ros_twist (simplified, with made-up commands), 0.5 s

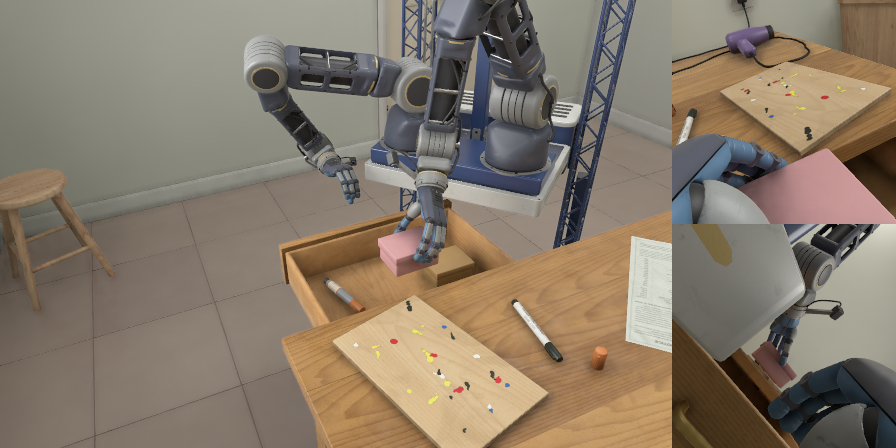R 380 -214 103, 42 57 -71, 42 57 71, 33, tips 12 17 104, 17 62 105, 3 62 105, -11 62 102. L 606 45 177, 46 -34 -82, -59 -81 0, 74, tips 13 4 104, 18 -82 105, 3 -83 105, -11 -81 102. Camera 1370 384 755, -71 -47 -53, -52 85 -6

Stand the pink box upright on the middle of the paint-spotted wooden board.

right_twist: {linear: {x: 0.000, y: 0.000, z: 0.000}, angular: {x: 0.00, y: 0.00, z: 0.00}}
right_gripper: {position: 0.033}
right_thumb: {thumb_x: 0.000, thumb_y: 0.000, thumb_z: 0.000}
right_index: {index_x: 0.000, index_y: 0.000, index_z: 0.000}
right_middle: {middle_x: 0.000, middle_y: 0.000, middle_z: 0.000}
right_ring: {ring_x: 0.000, ring_y: 0.000, ring_z: 0.000}
left_twist: {linear: {x: 0.067, y: 0.043, z: 0.024}, angular: {x: 0.00, y: 0.01, z: 0.07}}
left_gripper: {position: 0.060}
left_thumb: {thumb_x: 0.000, thumb_y: 0.000, thumb_z: 0.000}
left_index: {index_x: 0.000, index_y: 0.000, index_z: 0.000}
left_middle: {middle_x: 0.000, middle_y: 0.000, middle_z: 0.000}
left_ring: {ring_x: 0.000, ring_y: 0.000, ring_z: 0.000}
